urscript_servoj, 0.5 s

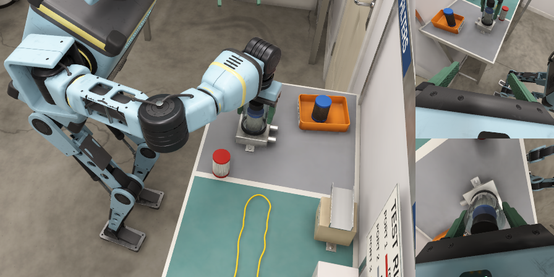R joints 127 21 -94 89 -81 89 165, 526 -68 86, 0 0 -100, -99 11 0, 75. L joints 45 54 22 132 -71 96 -20, 374 287 180, 28 -71 -64, -94 -35 -1, 110. Torso joints 392. Camera 673 -922 1028, -20 60 -77, 95 32 0
servoj([2.2200, 0.3621, -1.6424, 1.5579, -1.4186, 1.5594, 2.8729]) # right
rq_move(80) # right
servoj([0.7791, 0.9495, 0.3770, 2.2975, -1.2411, 1.6703, -0.3453]) # left
rq_move(0) # left
set_torso([0.392])

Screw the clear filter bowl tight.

servoj([2.1922, 0.3613, -1.6042, 1.5626, -1.4541, 1.5894, 2.1037]) # right
rq_move(63) # right
